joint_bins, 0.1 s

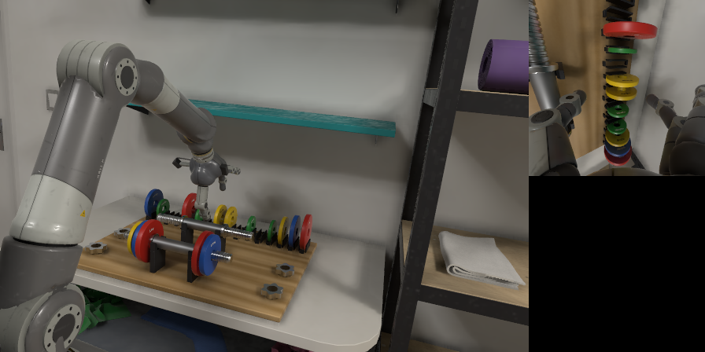R joints -3 18 3 96 -14 41 -7, 731 61 144, 51 3 -86, 86 7 51, 105, tips 0 -65 176, 30 125 157, 0 63 178, -30 125 157. Torso joints 602. Base. Camera -299 -486 522, 91 34 -24, 37 -92 9

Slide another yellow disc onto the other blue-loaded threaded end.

131 135 129 124 131 122 126 176 128 128 128 128 128 128 128 128 128 128 128 128 128 128 128 128
